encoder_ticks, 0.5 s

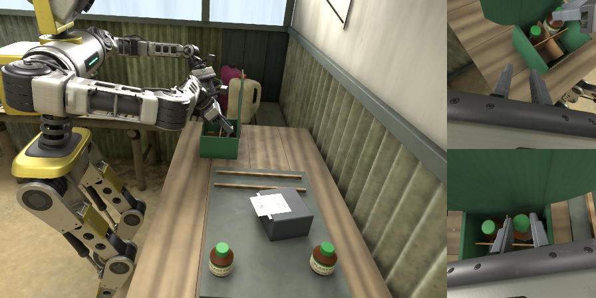R joints 79 0 -96 84 -143 80 90, 526 85 108, 67 2 -74, 3 -100 0, 28. L joints 35 74 -36 108 -83 56 -30, 469 284 152, 42 -53 -74, -78 -63 0, 29. Torso joints 407. Base. Camera 403 -837 581, 10 85 -52, 100 -8 5
2947,2047,955,2999,423,2960,3068,28,2444,2891,1634,3274,1109,2681,1703,29,407,0,0,2048

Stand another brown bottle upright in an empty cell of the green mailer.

2926,2039,920,2974,404,2927,3090,22,2445,2891,1635,3274,1110,2682,1704,29,407,0,0,2048
